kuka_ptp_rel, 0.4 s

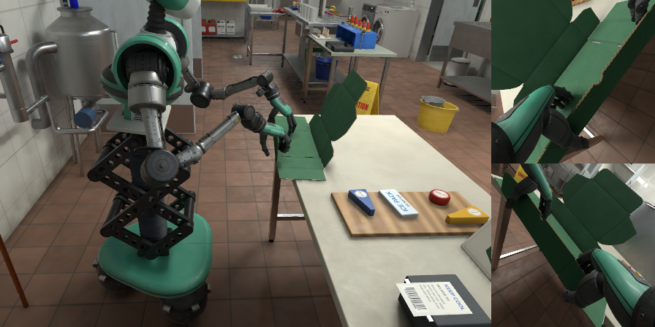R joints 12 41 -21 130 25 -65 21, 465 -142 825, 17 7 -98, 91 36 19, 40, tips 15 19 125, 21 74 125, 4 74 126, -12 75 122, -28 77 109. L joints 34 19 -27 104 26 -86 6, 524 97 802, -11 5 -99, -89 44 12, 83, tips 15 2 124, 21 -97 125, 4 -94 124, -12 -90 122, -28 -92 108. Torso joints 215. Base. Camera 249 -1263 1402, 9 87 -49, 100 -8 3

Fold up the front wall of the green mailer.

R: PTP_REL {A1 1.62, A2 -0.30, A3 -0.09, A4 -2.01, A5 1.15, A6 0.39, A7 -0.99}
R: GRIP(40.0)
L: GRIP(82.2)
